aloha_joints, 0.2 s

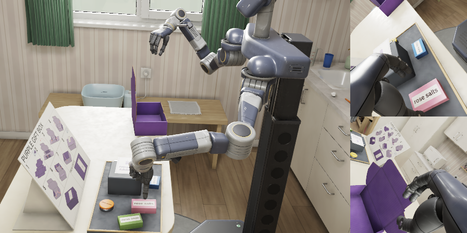R joints 77 67 -35 88 105 -101 -39, 420 -380 1177, 22 27 -94, 61 71 35, 34, tips 15 22 124, 23 71 125, 6 72 125, -10 40 65, -21 39 59. L joints 63 77 -82 48 110 -97 -104, 478 426 944, 0 0 -100, -1 100 0, 74, tips 15 -3 124, 24 -91 125, 6 -91 125, -10 -40 66, -21 -39 59. Torso joints 607. Base. Camera 519 1554 1747, -10 -90 -43, -99 7 7
[1.095, 1.339, -1.427, 0.836, 1.928, -1.685, -1.812, 0.77, 0.015, -0.003, 0.124, 0.024, -0.091, 0.125, 0.006, -0.091, 0.125, -0.010, -0.040, 0.066, -0.021, -0.039, 0.059, 1.351, 1.172, -0.605, 1.529, 1.831, -1.771, -0.688, 0.35, 0.015, 0.022, 0.124, 0.023, 0.071, 0.125, 0.006, 0.072, 0.125, -0.010, 0.040, 0.065, -0.021, 0.039, 0.059, 0.607, 0.000, 0.000, 0.000]

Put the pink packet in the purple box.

[1.080, 1.314, -1.431, 0.808, 1.910, -1.671, -1.840, 0.75, 0.015, -0.004, 0.124, 0.024, -0.090, 0.125, 0.006, -0.091, 0.125, -0.010, -0.040, 0.065, -0.021, -0.039, 0.059, 1.351, 1.172, -0.606, 1.528, 1.831, -1.771, -0.688, 0.35, 0.015, 0.023, 0.124, 0.023, 0.070, 0.125, 0.006, 0.072, 0.125, -0.010, 0.040, 0.066, -0.021, 0.039, 0.058, 0.607, 0.000, 0.000, 0.000]
